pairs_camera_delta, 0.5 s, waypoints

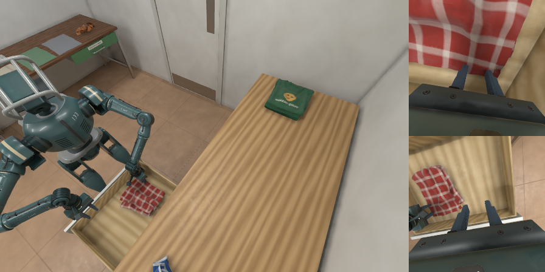R -579 396 954, 18 64 75, -56 69 -46, 37. L -432 307 1294, 4 58 82, -84 -43 34, 39. Base. Camera 1902, -4 -57 -82

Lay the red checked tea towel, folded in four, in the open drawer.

R: position x=-1 y=+1 z=-1 | L: position x=+0 y=+2 z=+3 rotation rx=-0.2 ry=+0.0 rz=-0.1 | base forward=+0 left=+0 turn_left=+0.0
